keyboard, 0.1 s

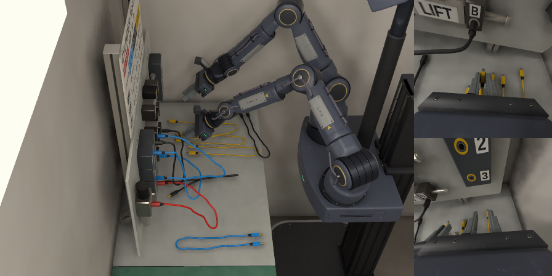R -79 1309 1550, -74 67 -2, 1 5 100, 23. L -80 1395 1409, -74 67 6, -1 -10 99, 13. Base. Camera 1466, 0 71 71, 100 0 0

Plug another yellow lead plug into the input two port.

R> a6 f22 w3 e1 j1 L> x13
